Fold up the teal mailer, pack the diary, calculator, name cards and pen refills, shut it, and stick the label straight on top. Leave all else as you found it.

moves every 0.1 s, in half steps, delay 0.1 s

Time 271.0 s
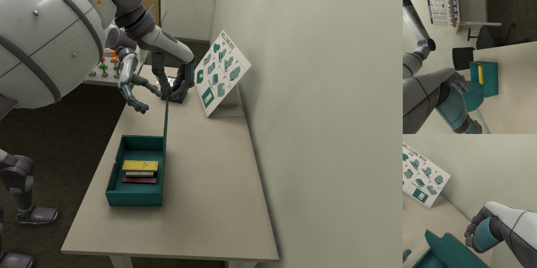C542 R488579375500600500597500523000t521550652i530565655m506563654e406557274 L465619417579553470535500594091t521498653i529387655m505387655e354577537

B498469500
B499472500
B499479500
L500502504 B500487500
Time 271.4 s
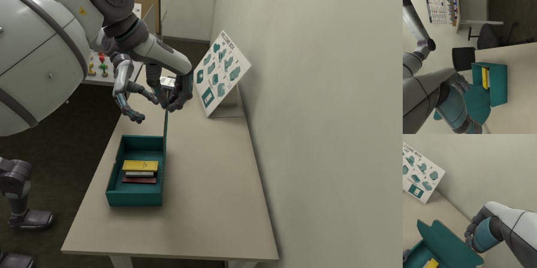C542 R488579362500600500597500523000t521550652i530565655m506563654e406557261 L464618404579553471535499594091t521498653i529387655m505387655e353577524

hold
L500500506498500500500
Ri500498499 L500500504
hold
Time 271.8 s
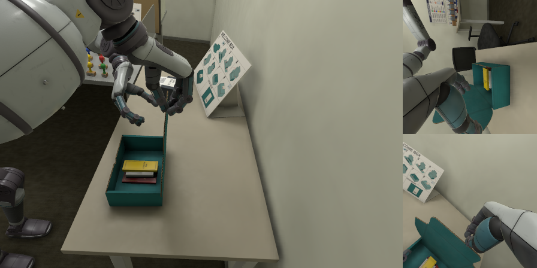C542 R488579360500600500597500523000t521550652i530565655m506563654e406557258 L464619402579553471535500594091t521498653i529387655m505387655e353577521

hold
hold
hold
Rt501503500i499497499
